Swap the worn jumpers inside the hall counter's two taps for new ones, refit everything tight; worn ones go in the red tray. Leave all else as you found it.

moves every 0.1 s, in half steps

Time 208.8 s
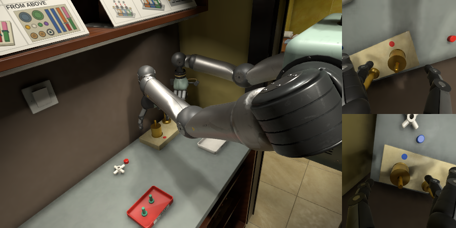C531 R502645511502600501471502404117t500432646i523602629m500567647r477602629e568592457 L466643462501600499411501455117t500568645i523397629m500434647r477398629e508595384

R514480488502500503500t500509499m500490499 L478486430502516499500t500491500m500511500
R530492479505502507500t500507499m500489499 L460502414502518499500t500493500m500511500
R546512471507506510500t500506500m500489500 L442516406500518500500t500494500m500511500
R557528466509510513500t500506500m500489500 L430528403500520500500t500494499m500511500
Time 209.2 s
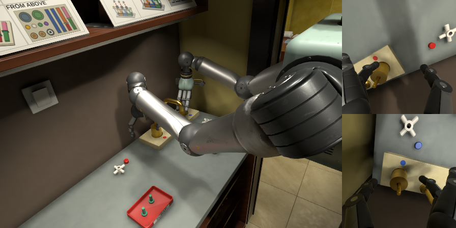C531 R509645507495600506468504405093t500441645i523602629m500552646r477602629e568602449 L456644443502600500405501468092t500558646i523397629m500449647r477398629e509606376

R565538460509512513500t500507500m500489501 L423536403500520500500t500493499m500511500
R570542457508514509500t500508499m500489500e544582423 L421538407498518501500t500493499m500511500
R566540454506512505500t500509500m500489500e555574432 L424538414498514501500t500492500m500512500
R565536453502510503500t500509500m500488500e559564437 L425540420501512502500t500491500m500512500
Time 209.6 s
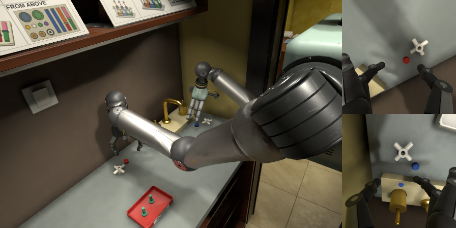C531 R523654497489599512459506409071t500450645i523602629m500538647r477602629e577621430 L438653423501600500402501481070t500550645i523397629m500462647r477398629e502611367

R557528456499508503500t500509500m500495500e553548446 L436536432501510502500t500491500m500505500
R549522461500508500500t500509500m500495500e542534459 L451528447500508500500t500491500m500505500
R531514474t500509500m500497500e527520476 L467516467t500491500
R515506490t500509500m500497500e511508495 L488506486t500491500
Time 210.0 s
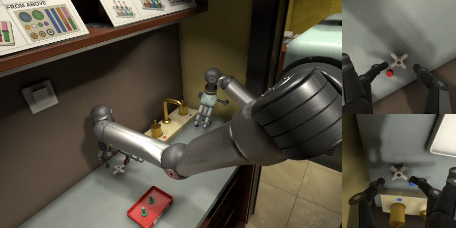C531 R532658490489599512455506411055t500459645i523602629m500532647r477602629e587629420 L428659413502600500401502485055t500540645i523397629m500468647r477398629e496611360

Rt500502500e502500506 L501500497499502503500t500499500m500502500
Rt500504499i500498501m500491498r500499501 Lt500496499i500501501m500509498r500501501
R502498499t500502500i500501500m500499500r500500499 L503496501500500500500t500498500i500500499m500500499r500499500
Rt500505500 Lt500495500m500498500
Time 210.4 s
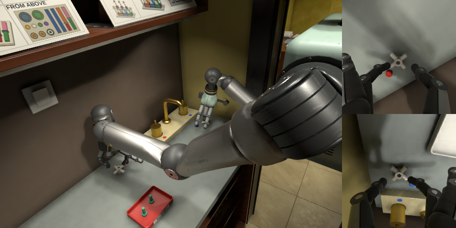C531 R532658491489599512455506411047t500463645i523602629m500528646r477601630e587629420 L428659413501600500401501486047t500537645i523399630m500472646r477397629e496611360

Rt500505499i500501500m500495499r500499500 Lt500498500i500500499m500503500
R500508500493500493500t500501500m500498500r500501499 L503508498m500501501
R498522501483500483500t500503500m500495500r500501500 L503522501t500496500m500504500
R498530501483500483500t500504501m500497501 L503530501500498500500t500495500m500504500
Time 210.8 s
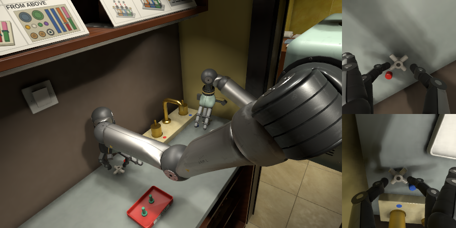C531 R531661491497600504455503411041t500467645i523602629m500525646r477603629e585628423 L429662413501600500401501486042t500534645i523402633m500474646r477397629e495611359

R500528500490500490500t500505500m500496500 L502528499t500495500m500505500
R504520499495500496500t500505500m500495500 L503520498t500495500m500504500
Rt500505500m500495500 Lt500495500i500495496m500504500
R502498499500500500500t500505500m500495500 Lt500495500m500504500
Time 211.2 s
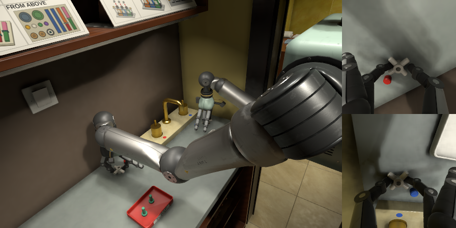C531 R532665491500600501455501411030t500472645i523602630m500520647r477603629e585627425 L429666413501600500401501485032t500528645i523401632m500479646r477397629e495612358

Rt500505500m500495500 Lt500495500m500504500
Rt500505500m500495500 Lt500495500m500504500
R502500499t500505500m500495500 Lt500495500m500505500
Rt500505500m500498500 Lt500495500
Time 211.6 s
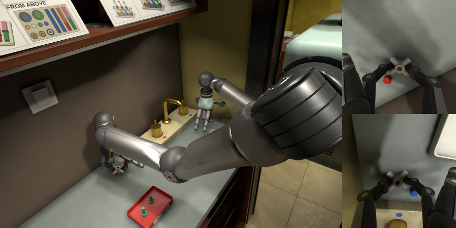C531 R531665491501600501455501411022t500477645i523602630m500516647r477603629e585627426 L429666413501600500401501485022t500523645i523398630m500483647r477397629e495612358

Rt500504499m500494498r500499501 Lt500495500m500499500
Rt500508497i500497502m500486494r500496503 Lt500497499m500505498r500501501
Rt500513495i500494505m500478490r500494505 L502498499t500493497i500502502m500513495r500504503
Ri500494505r500494505 Lt500490496i500506505m500520492r500506505
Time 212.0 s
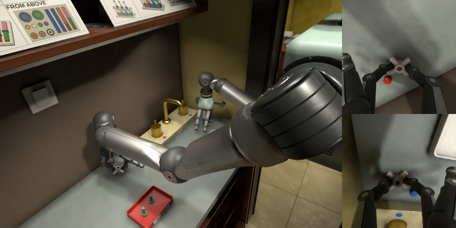C531 R532665491501600501455501411018t500478645i523598633m500514646r477598633e585627426 L429666413501600500401501485019t500521645i523399631m500484646r477400631e495612358

Rt500514495i500494505r500494505 Lt500489496i500508507r500506505
Ri500494505r500494505 Lt500488496i500507506m500518493r500506505
Ri500493505r500493505 Lt500492497i500507505m500511496r500506505
R502492499i500493504 L503486498t500494498m500508497r500507505
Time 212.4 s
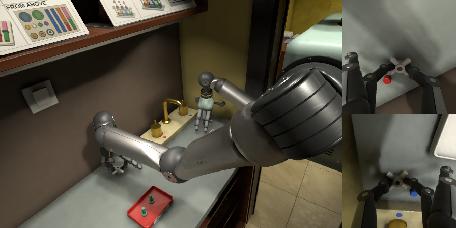C531 R532665491501600501455501411018t500479645i523591639m500514646r477591639e585627426 L429665413501600500401501485018t500521645i523409638m500485646r477406637e495612358

R502482499 L503468498i500503502r500507504
R493468505502498503500i500495503r500497502 L514452513i500504502r500504503
R483458514508496509500i500493504r500496502 L527444532i500504502m500509497r500505503
R471446525511492512500 L543438555i500504502
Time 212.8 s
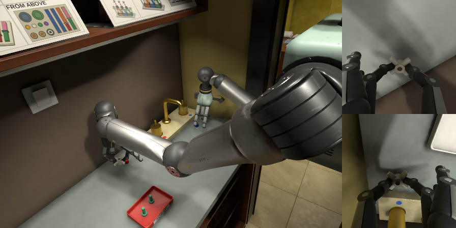C531 R529658493496600505457503410018t500479645i523583643m500514646r477586642e582626426 L432655418501600500401501485019t500521645i523414641m500485646r477413641e497611362

R463436531511488512500 L555436572i500505503r500501501
R455430534510484510500r500496502 L565436584i500505503r500501501
R451432534507480507500 L569442586
R448434534507478503500 L570446590r500498498
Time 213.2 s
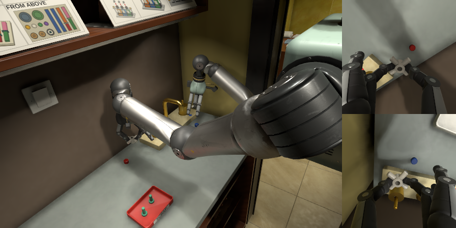C531 R518643501489599510469506405018t500479645i523581644m500514646r477582643e576619432 L446642437501600500401501485019t500521645i523418644m500484646r477414642e502605373

R445438533503476498500i500499500r500497501 L572450594
R446452530497474492500 L570460587
R445462526494474487500i500498500r500497501 L568470584
R452480519493476486500 L560486573502502499500
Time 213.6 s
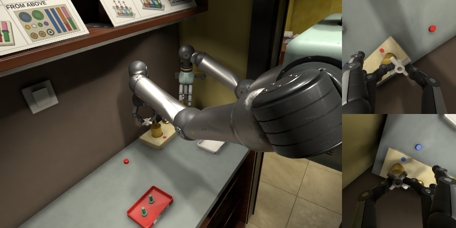C531 R505634508495600506489505401018t500479645i523579645m500514646r477579644e568605445 L461635457501600499401501485019t500521645i523419644m500484646r477416643e506596383

R458496512491480487500 L551498560
R476504507493486490500 L532502536m500510497
R493500500497494495500
L503498498m500509497
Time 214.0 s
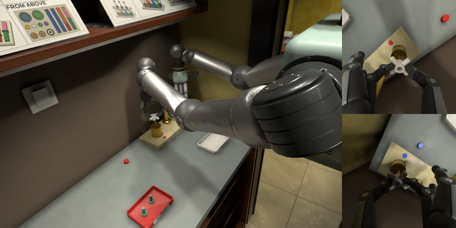C531 R501635510502600501497501400018t500479645i523578644m500514646r477579645e565593454 L467635464501600500401501486019t500521645i523419644m500485646r477416643e507591386

L501498494
hold
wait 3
R502498496
hold
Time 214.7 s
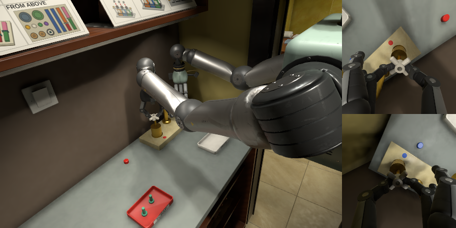C531 R501635509501600501497501400018t500479645i523578644m500514646r477579645e565593454 L467635464501600500401501486019t500521645i523419644m500485646r477416643e507591386

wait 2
R503498498
R506498498 L503498498
R505500497 L504500499
R502502496 L503502498
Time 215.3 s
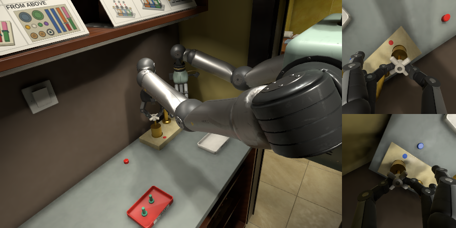C531 R501635510501600501497501400018t500479645i523578644m500514646r477579645e565594454 L467636464501600500401501486019t500521645i523419644m500485646r477416643e507591387

R502504496 L502506496
R502506496 L501508494
R502508496 L502508496
R502508496 L502508496
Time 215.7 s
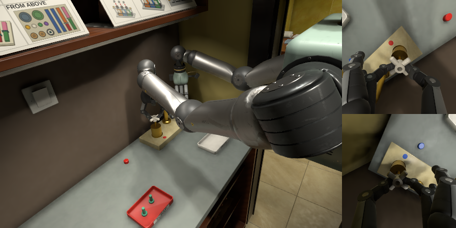C531 R501637510501600501497501400018t500479645i523578644m500514646r477579645e566594454 L467638464501600500401501486019t500521645i523419644m500485646r477416643e507591386

R502510496 L499510496t500493498m500511496
R502510496 L501508497t500494498m500509497
R502508496 L501508497m500510496
R502508496 L502508496t500493497m500513495
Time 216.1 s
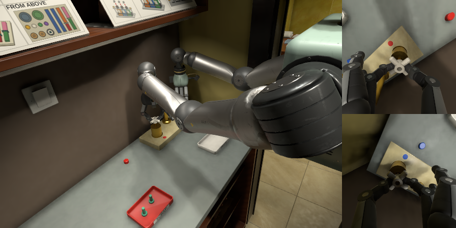C531 R501640510501600501497501400018t500479645i523578644m500514646r477579645e566594454 L467640464501600500401501486019t500521644i523419644m500484646r477416643e507592386

R502508496 L502508496t500494498m500511496
R502508496 L501508497t500495499m500509497
R502508496 L499508496
R502506496 L499506496
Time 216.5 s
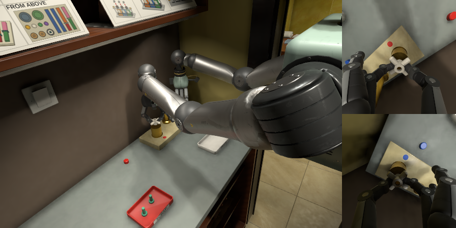C531 R501642510501600501497501400017t500479645i523578644m500514646r477579645e567595454 L467642464501600500401501486019t500521645i523419644m500484646r477416643e507592385

R502506496 L502508496t500494498m500512496
R502508496 L502508496t500492497m500514494
R502508496 L501508497t500491497m500516494
R502508496 L501506497t500495499m500510497
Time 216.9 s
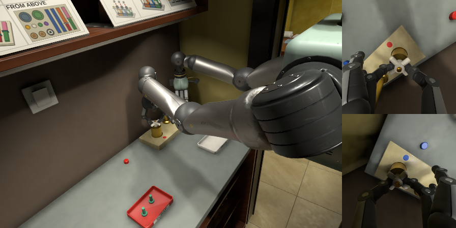C531 R501644510501600501497501400017t500479645i523578644m500514646r477579645e567595455 L467645464501600500401501486018t500520644i523419644m500484646r477416643e506593385

L502504496
R502500496 Lt500494498m500512495
R502498496 L501496497t500495498m500510496
Lm500511496
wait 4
Rt500509497m500487495 Lt500496499m500507498r500497498
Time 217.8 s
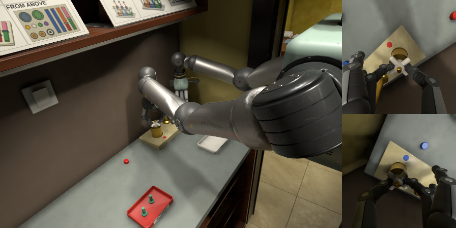C531 R501645510501600501497501400017t500479645i523578644m500514646r477579645e568595455 L467645464501600500401501486019t500521645i523419644m500484646r477416643e506593385

Rt500502499m500497499 Lt500499500m500502500r500499500
Rt500499500m500501500 Lt500501500m500499500
L502498496500498500500
Rt500499500 Lt500501500
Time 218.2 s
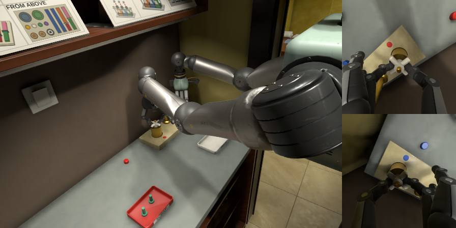C531 R501645510501600501497501400021t500477645i523578644m500516646r477579645e568595455 L467645464501600500401501485022t500522645i523419644m500482647r477416643e506592385

R502496496t500499500m500501500 L502496496t500502500m500499500r500501501
R502484496t500496500i500502499m500504500r500502499 L502482496t500505500i500496498m500495500r500497498
R507472495t500491500i500510495m500511500r500511494 L500470493500502500500t500509500i500489493m500490500r500491494
R526472499502508506500t500488500i500513493m500515500r500516491 L486466473500508500500t500511500i500485490m500488500r500490493
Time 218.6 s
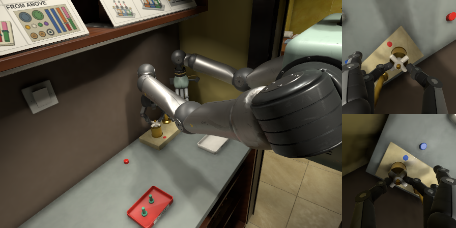C531 R502641510500600501497501400033t500472645i523584642m500522646r477585642e567595454 L466641464501600500401501487034t500527645i523412640m500476647r477412641e507592385

R550486499502516510500t500489500i500517490m500513500r500516490 L469474448501516497500t500510500i500485490m500489500r500486490
R565508489504520512500t500494500i500514490r500513491 L451494422501522497500t500506500i500489492m500494500
R562526474504520512500t500499500i500510493r500509493 L437516410501524497500t500502500i500493494r500493495
R554542455501520509500i500506495m500501500 L429538408500520500500r500496496
